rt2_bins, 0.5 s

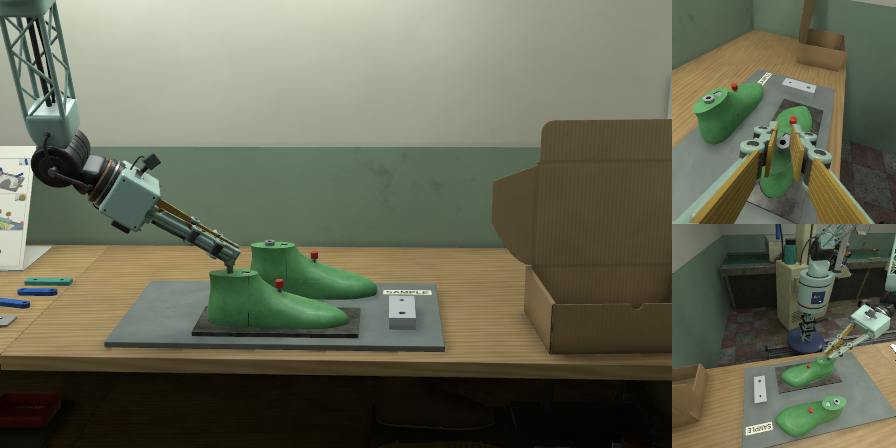R 841 -237 160, 22 -79 -57, -97 -25 -2, 19. Base. Camera -767 -541 662, 96 6 -27, 6 -100 -1

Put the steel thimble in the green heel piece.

0 128 128 118 128 128 128 255 128 128 128
